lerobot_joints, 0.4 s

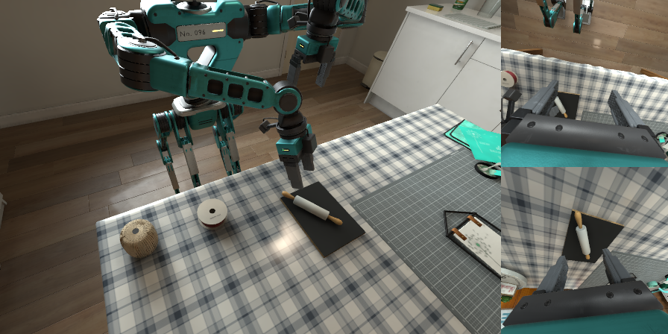R joints 97 2 -102 65 -94 61 -143, 587 76 127, 38 21 -90, -49 87 0, 65. L joints 108 48 -83 109 -71 105 -116, 397 190 261, 0 0 -100, 0 100 0, 94. Torso joints 101. Camera 857 -264 574, -57 37 -73, 47 88 8
{"right_j1.pos": 97.0, "right_j2.pos": 1.9, "right_j3.pos": -102.4, "right_j4.pos": 65.1, "right_j5.pos": -93.9, "right_j6.pos": 60.9, "right_j7.pos": -142.9, "right_grip.pos": 70, "left_j1.pos": 107.9, "left_j2.pos": 47.8, "left_j3.pos": -83.1, "left_j4.pos": 108.9, "left_j5.pos": -71.5, "left_j6.pos": 104.7, "left_j7.pos": -115.7, "left_grip.pos": 100, "t1.pos": 100.7}

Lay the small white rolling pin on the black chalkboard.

{"right_j1.pos": 98.9, "right_j2.pos": 4.3, "right_j3.pos": -101.8, "right_j4.pos": 70.0, "right_j5.pos": -93.6, "right_j6.pos": 62.3, "right_j7.pos": -140.8, "right_grip.pos": 70, "left_j1.pos": 107.9, "left_j2.pos": 47.8, "left_j3.pos": -83.1, "left_j4.pos": 108.9, "left_j5.pos": -71.5, "left_j6.pos": 104.8, "left_j7.pos": -115.7, "left_grip.pos": 100, "t1.pos": 100.7}
